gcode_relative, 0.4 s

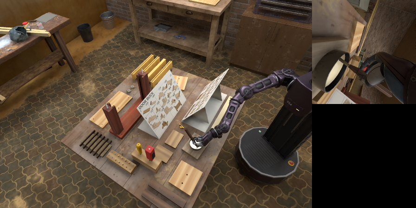R 783 -114 99, 67 -62 -41, 71 70 8, 8, tips 10 30 103, 21 50 104, 1 51 104, -8 34 48, -16 30 49. Base. Camera 1190 381 1232, -22 -60 -77, -90 42 -8

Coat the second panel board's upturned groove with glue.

G91 G1 X-23.9 Y-16.4 Z0.5 A0.0 B0.0 C0.0 S0.0
